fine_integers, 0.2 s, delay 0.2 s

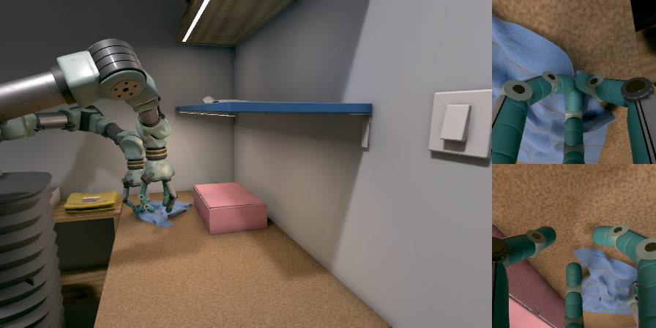R 505 26 100, 7 8 -99, -50 87 3, 41, tips 0 -29 147, 25 14 146, -25 14 146. L 463 239 30, 2 -9 -100, -100 -2 -2, 0, tips 0 10 143, 5 -4 142, -5 -3 142. Base. Camera 355 -887 385, 42 89 -17, 90 -43 1
50524,2559,10018,-7882,29501,869,4130,0,-2859,14657,2482,1440,14632,-2482,1433,14644,46300,23885,2957,22008,-21667,1217,0,0,1009,14310,538,-418,14184,-514,-336,14185,0,0,0

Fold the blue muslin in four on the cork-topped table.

52791,8477,7273,-7973,29886,670,4207,0,-2870,14656,2500,1466,14628,-2508,1431,14639,45348,24098,3400,22343,-20334,2052,721,0,-558,13379,-1254,693,12762,1289,783,12758,-20,-4,-1
